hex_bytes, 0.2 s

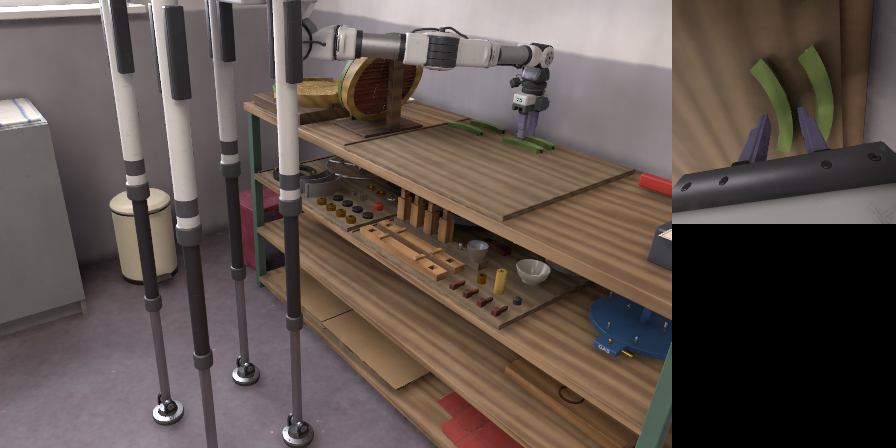R 575 494 1639, 1 100 1, 82 -1 58, 36. Base. Camera 1365, 1 44 90, 100 -2 0

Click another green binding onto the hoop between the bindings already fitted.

8017FF8B4800800800AD5800800800
